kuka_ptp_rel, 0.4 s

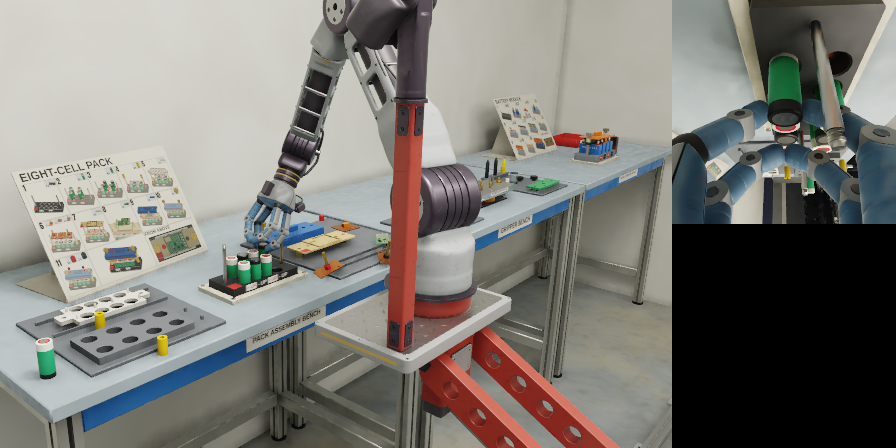R joints 14 32 119 47 49 128, 723 24 949, 0 56 -83, -100 0 0, 20, tips 19 -17 147, 18 19 147, -18 7 143, -18 -6 143. Torso joints 450. Base. Camera -374 989 1430, 64 -72 -29, -74 -67 1

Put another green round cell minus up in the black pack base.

PTP_REL {A1 0.00, A2 1.16, A3 0.05, A4 0.79, A5 -0.81, A6 -1.18}
GRIP(4.9)
SET_index({index_x -1.0, index_y -0.4, index_z -0.5})
